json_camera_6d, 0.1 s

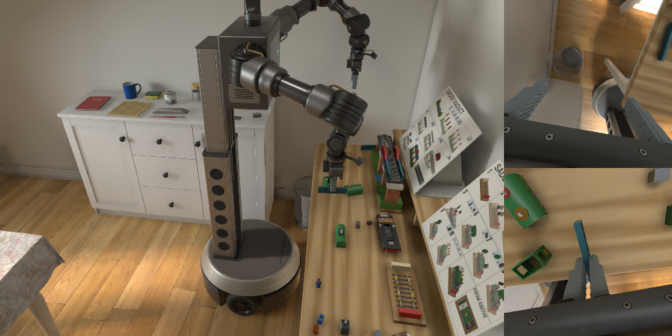R 311 74 1401, 3 84 54, -10 54 -84, 7. L 521 -439 1859, 3 84 54, -19 54 -82, 110. Base. Camera 1716, -3 -84 -54
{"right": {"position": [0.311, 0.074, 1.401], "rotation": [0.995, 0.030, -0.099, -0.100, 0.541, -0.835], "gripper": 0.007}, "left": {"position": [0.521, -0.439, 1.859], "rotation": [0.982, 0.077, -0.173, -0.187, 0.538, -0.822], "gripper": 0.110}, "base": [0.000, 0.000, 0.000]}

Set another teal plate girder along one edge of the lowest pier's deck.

{"right": {"position": [0.311, 0.074, 1.401], "rotation": [0.995, 0.030, -0.099, -0.100, 0.541, -0.835], "gripper": 0.000}, "left": {"position": [0.521, -0.439, 1.860], "rotation": [0.982, 0.076, -0.173, -0.187, 0.538, -0.822], "gripper": 0.110}, "base": [0.000, 0.000, 0.006]}
